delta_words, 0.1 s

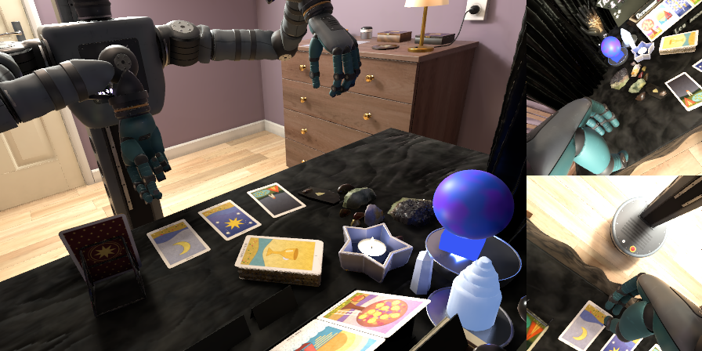R -217 288 530, 44 64 -63, -37 77 52, 8, tips 15 35 124, 24 58 126, 6 58 125, -10 40 66, -21 39 60. L 118 174 733, -8 99 11, -57 -14 81, 40, tips 15 -19 124, 21 -74 125, 4 -74 125, -12 -75 122, -28 -77 109. Camera 346, -3 46 89, 100 7 0

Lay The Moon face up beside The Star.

R up 10 away 1 tipaway 2 tipleft 1t499501500i500500500m500500500r500500500l500500500 L right 0 close 1t500501500i500500500m500500500r500500500l500500500
